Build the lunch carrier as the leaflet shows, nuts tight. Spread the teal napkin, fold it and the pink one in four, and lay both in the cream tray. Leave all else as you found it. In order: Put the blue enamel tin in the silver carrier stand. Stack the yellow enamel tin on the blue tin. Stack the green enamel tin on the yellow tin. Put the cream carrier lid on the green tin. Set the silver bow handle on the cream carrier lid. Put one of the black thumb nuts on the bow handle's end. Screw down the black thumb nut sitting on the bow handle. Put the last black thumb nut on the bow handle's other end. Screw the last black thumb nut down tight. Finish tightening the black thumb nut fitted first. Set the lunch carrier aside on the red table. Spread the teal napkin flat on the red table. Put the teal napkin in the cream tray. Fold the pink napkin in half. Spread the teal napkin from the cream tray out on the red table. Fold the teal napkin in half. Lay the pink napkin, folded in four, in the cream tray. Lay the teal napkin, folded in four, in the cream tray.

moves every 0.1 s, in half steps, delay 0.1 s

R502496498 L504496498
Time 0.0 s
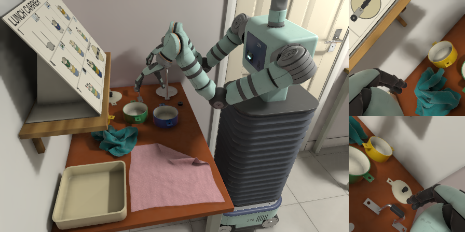C536 R475641559500600500401500484081t513490603i518589604m503590605e542652584 L474624469500600500599500516081t513510603i518411604m503410605e544635468

R504490499e499492510 L504492498e498496488
R504478499e500472528 L504478499e496484472
R504462498500500502500e503450540 L504464499500500502500e497466458
R504450498e504434544 L504452499e498452454
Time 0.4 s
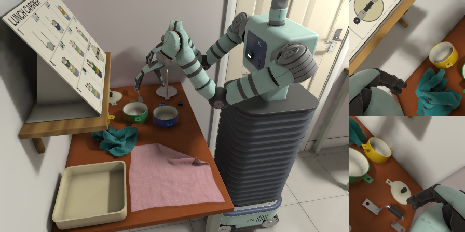C536 R475640559500600500401500484081t513490603i518589604m503590605e541650587 L474622469500600500599500516081t513510603i518411604m503410605e544634466

R506442499e500424546 L506442497e496442454
R504446499e499428540 L504446498e497442458
R502456498e502436530 L502456498e499448462
R500498498 L502488504e498500512
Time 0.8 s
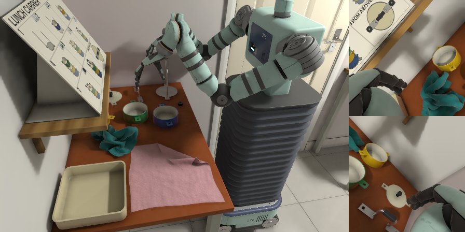C536 R476631559499600500401499484081t513490603i518589604m503590605e542638595 L474615468501600500599499517081t513510603i518411604m503410605e543625457

Le502496528
hold
L506496497
hold
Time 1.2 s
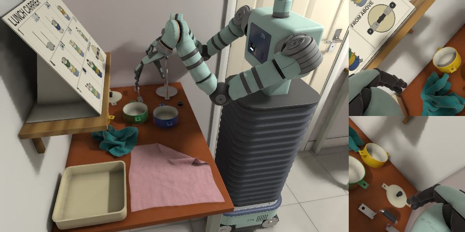C536 R476631559499600500401499484081t513490603i518589604m503590605e541638594 L474613469500600500599500516081t513510603i518411604m503410605e543625459

B499503504
B496511517
B492521535
B488530550
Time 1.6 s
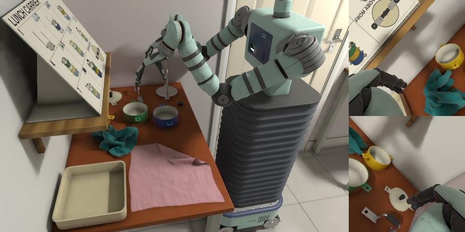C536 R475631553500600499402500480081t513490603i518589604m503590605e541638591 L477613463500600499598500520081t513510603i518411604m503410605e545625455

B486535557
B486535555
B489529546
L498494512498500500500 B493519531
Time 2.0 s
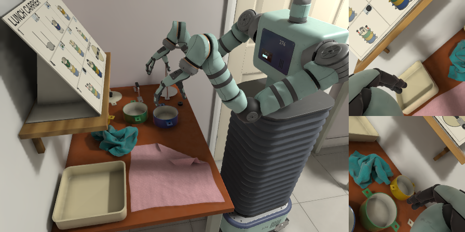C536 R481630514499600500407499464081t513490603i518589604m503590605e537638566 L497613426499600500593501536081t513510603i518411604m503410605e564625433

B497508513
hold
hold
L502498500
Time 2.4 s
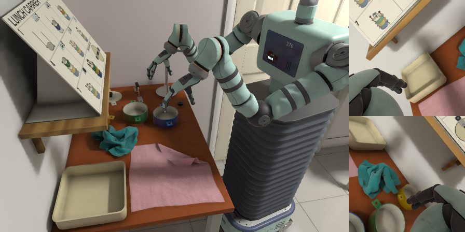C536 R481631508500600500408499461081t513490603i518589604m503590605e537638558 L500613421500600499592501539081t513510603i518411604m503410605e570624426

hold
hold
hold
hold
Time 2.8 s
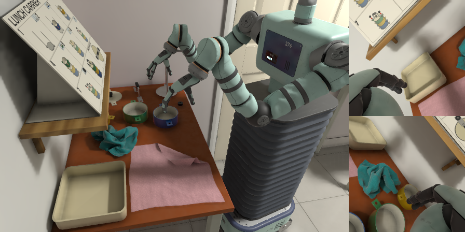C536 R482630508499600500408499461081t513490603i518589604m503590605e537638558 L501613420499600500592501539081t513510603i518411604m503410605e571625426

hold
hold
R521488503502494498500t500503501i500497501m500497500
R543478507504488498500t500509501i500491501m500491500
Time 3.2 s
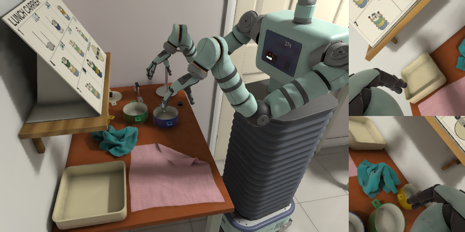C536 R481631508499600500408499461081t513490603i518589604m503590605e537638558 L500613421500600499592501539081t513510603i518411604m503410605e570625426

R563466506507482495500t500512501i500489501m500488500e480458561
R574462497509476491500t500512500i500488500m500488500e463422585
R558474462510472487500t500511500i500490500m500488500
R531494427510470485500t500511500i500489500m500488500
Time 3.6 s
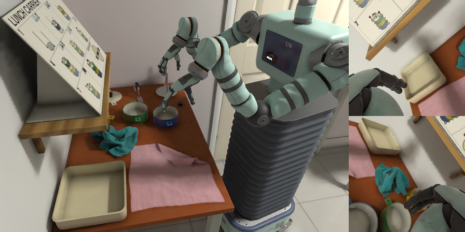C536 R495624508503600506415506447062t513502605i518576605m503577605e533629570 L501613421499600499592501539081t513510603i518411604m503410605e570625427

R502528419510468487500t500514500i500489500m500488500
R481560432511468489500t500512500i500489500m500488500e509546416
R472582453509470489500t500511500i500488500m500488500e530562422
R470594470507472489500t500508500i500494500m500495500e534556437
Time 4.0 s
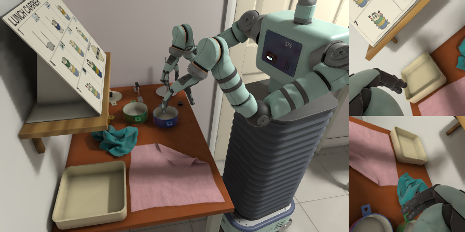C536 R494633493511598516431519430034t513516605i518563606m503563605e528628559 L500613420500600499592501539081t513510603i518411604m503410605e570625426

R469600478509474491500t500503500i500495500m500495500e530542448
R467598478509474493500t500499500m500499500e520526455
R469594478507474493500t501508498i500492498m500495499e511512462
R471586477507476493500t500502500i500499500m500499500e502504466
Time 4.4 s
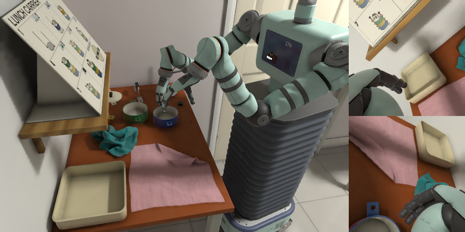C536 R486655489515596525448529420024t513520605i518557606m504557605e534637547 L501613421499600499592501539081t513510603i518411604m503410605e570625427

R478566483505482495500t500508498i500495499m500497499
R487542490504488498500t499498501i500503501m500501501
R495518495m500501500
R502504500500498502500
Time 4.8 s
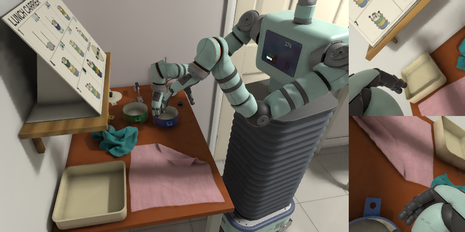C536 R482668486515594531460534415017t513525604i518554605m504555605e534637542 L501613420499600499592501539081t513510603i518411604m503410605e570625427

hold
hold
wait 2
R502494500
R504494499
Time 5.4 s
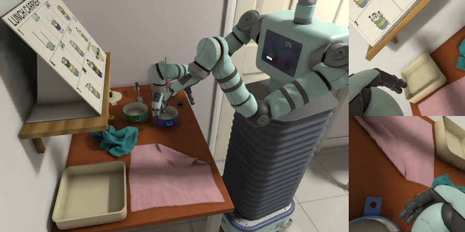C536 R482668486515594531460534415021t512522605i518556606m503556605e534637542 L501613421499600499592501539081t513510603i518411604m503410605e570625427

hold
hold
hold
R502486498
R501452496500502498500
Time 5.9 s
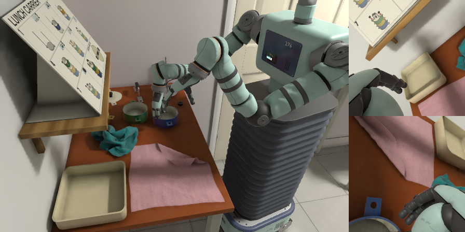C536 R482668486514594531460534415021t512522605i518556606m504556605e534637542 L501613421499600499592501539081t513510603i518411604m503410605e570625427

R501404496499502496500
R500376500500500500500
R502392502500498502500e465458494
R502438502e481476492
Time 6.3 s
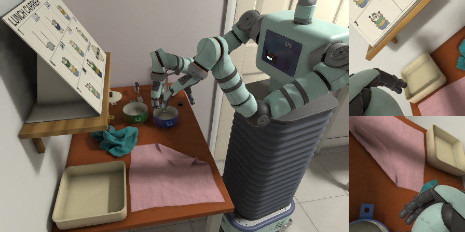C536 R482651485515594530459534415021t512522605i518556606m503556605e528631541 L501613420499600499592501539081t513510603i518411604m503410605e570625427

R502478502
hold
hold
R502512500
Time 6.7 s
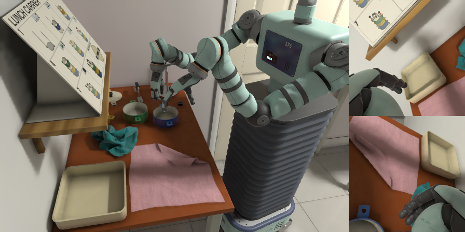C536 R482643486515594530460534415021t512522605i518556606m503556605e526628541 L501613421499600499592501539081t513510603i518411604m503410605e570625427

R504532499
R504554499502500502500
R502568500
R504574501
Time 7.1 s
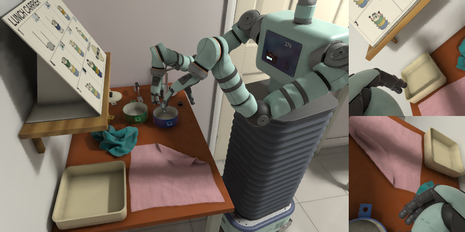C536 R482651486515594531460534415021t512522605i518556606m503556605e528631540 L501613421499600499592501539081t513510603i518411604m503410605e570625427

R504570501
R502554500
R502534500
R504514499
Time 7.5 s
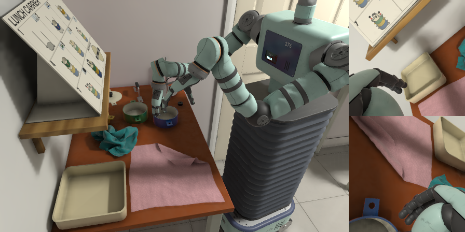C536 R482666486515594531460535415021t512522605i518556606m503556605e533636541 L501613421499600499592501539081t513510603i518411604m503410605e570625427

hold
hold
hold
R500512502
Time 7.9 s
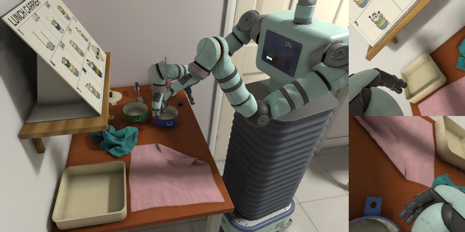C536 R482668486515594531460535415021t512522605i518556606m503556605e534637541 L501613421499600499592501539081t513510603i518411604m503410605e570625427

R499528504
R499538504
R499542504
R500536502e511508493
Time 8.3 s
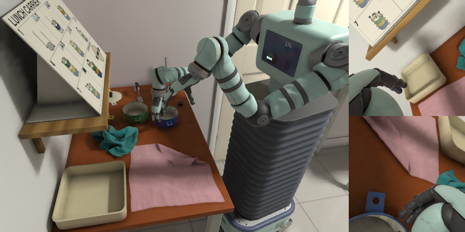C536 R481676486515594531460535415021t512522605i518556606m503556605e535638541 L501613421499600499592501539081t513510603i518411604m503410605e570625427

R502526500
R504512499
hold
R502496500
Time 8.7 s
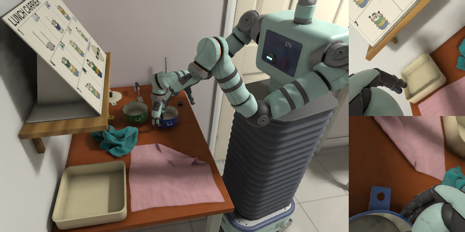C536 R481681487515594531460535415021t512522605i518556606m503556605e537640541 L501613421499600499592501539081t513510603i518411604m503410605e570625427

hold
Rt500505500i500496500m500498500
Rt500507500i500494500m500495500
hold
Rt500506499i500493499m500495500
Rt500506500i500494500m500495500
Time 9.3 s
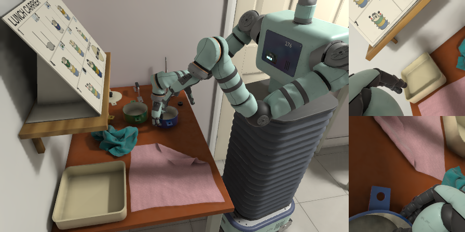C536 R481681487515594531460535415010t512528605i518551606m504552605e537640541 L501613421499600499592501539081t513510603i518411604m503410605e570625427

Rt500505500m500495500
Rt500504500i500501500m500495500
Rt500501500m500495500
Rt501505498i500495498m500499499
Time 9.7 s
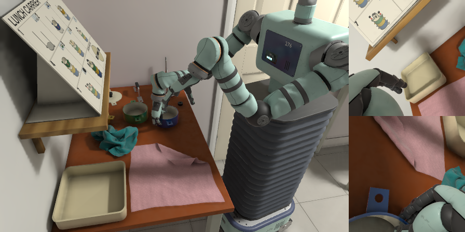C536 R481681487515594531460535415003t512532605i518548606m503547606e537640541 L501613421499600499592501539081t513510603i518411604m503410605e570625427

Rt501511496i499491497m500498498
Rt502517493i499487496m500496497
Rt502517493i499488496m500495497
hold
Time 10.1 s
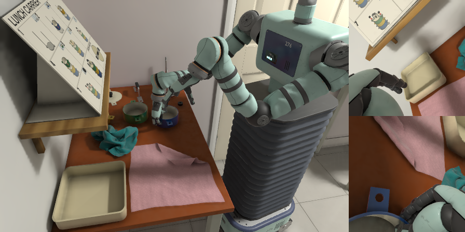C536 R481681487515594531460534415000t512534604i518546605m503547605e537640541 L501613421499600499592501539081t513510603i518411604m503410605e570625427

hold
R502480500
R502460500
R502440502
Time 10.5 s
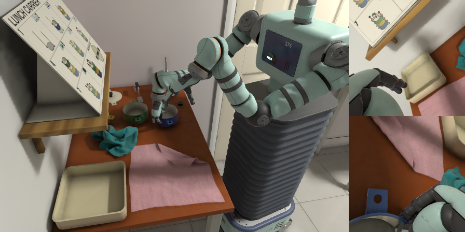C536 R481678487514594531459534415000t512534604i518545606m503547604e537640541 L501613421499600499592501539081t513510603i518411604m503410605e570625427

R503422506500502500500
R503404510500504500500
R502394514500504500500
R500390516502506498500
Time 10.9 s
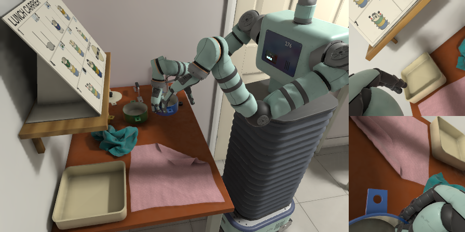C536 R481661488514594530458533416000t512534604i518545606m503547604e534637542 L501613421499600499592501539081t513510603i518411604m503410605e570625427

R502390518502506498500
R502390518500504500500
R501392520500504500500
R501398536502506498500e456422550
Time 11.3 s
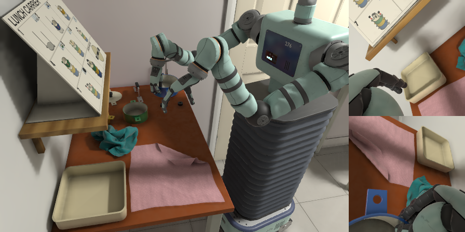C536 R481638492515594529455533417000t512534604i518545606m503547604e526627546 L501613421499600499592501539081t513510603i518411604m503410605e570625427

R501410556500508498500
R500436579500506498500e488442580
R500462595500506498500e505458590
R499480605500506500500e521478588
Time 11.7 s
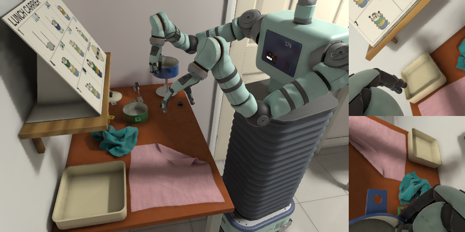C536 R480622506517594528451533419000t512534604i518545606m503547604e519613560 L501613421499600499592501539081t513510603i518411604m503410605e570625427

R498492607502506500500e530492575
R497496605502506498500e532498564
R499496605500506498500e534500560
R499498605i499488495m501496499e535500556
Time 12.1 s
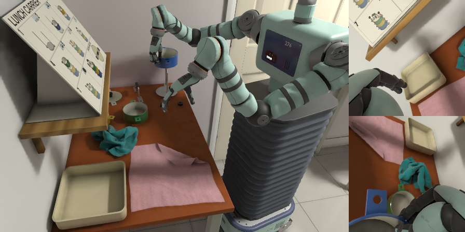C536 R479621530518595527447532421000t512534604i518545606m503547604e525610578 L501613421499600499592501539081t513510603i518411604m503410605e571624426

R499504605502504500500e536504548
R500524595502506500500e537520534
R500544579502506500500e534538516
R500554550e528546498
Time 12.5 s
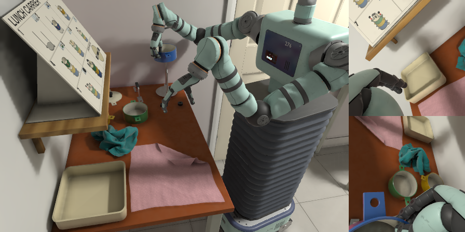C536 R478625551519595526444532423000t512534604i520544605m504547605e534613589 L501613421499600499592501539081t513510603i518411604m503410605e570625426

R501554524e521544487
R503544508e512536482
R504530499
R504514498
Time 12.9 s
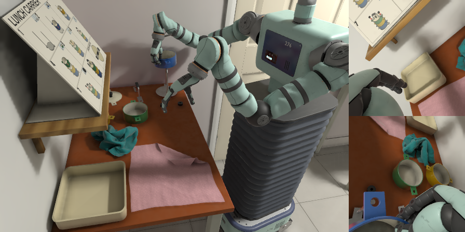C536 R478636556519595526444532424000t512534604i520544605m504547605e539622587 L501613421499600499592501539081t513510603i518411604m503410605e571625426

hold
hold
hold
hold
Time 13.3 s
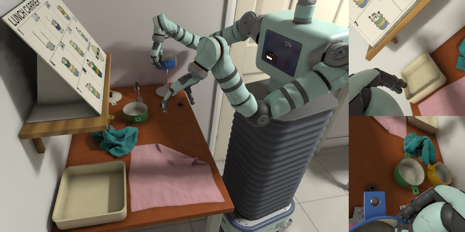C536 R478638556519595526444532424000t512534604i520544605m504547605e540624586 L501613421499600499592501539081t513510603i518411604m503410605e571625426

hold
hold
Rt503515494i497488494m500495497
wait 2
R504498499502506500500
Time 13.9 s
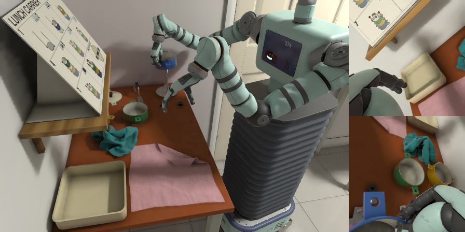C536 R478638556519595526444532424000t512534604i519543605m504547605e540624586 L501613421499600499592501539081t513510603i518411604m503410605e571625426

R502502500500512502500
R502506500501516504500
R502510500501518506500
R502508500501514506500
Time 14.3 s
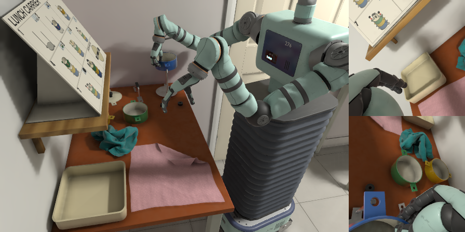C536 R478640556520595525438532428000t513534604i519544605m504547604e541625586 L501613421499600499592501539081t513510603i518411604m503410605e571625426

R502504500501510504500
R502500498500506502500
R504496498
hold
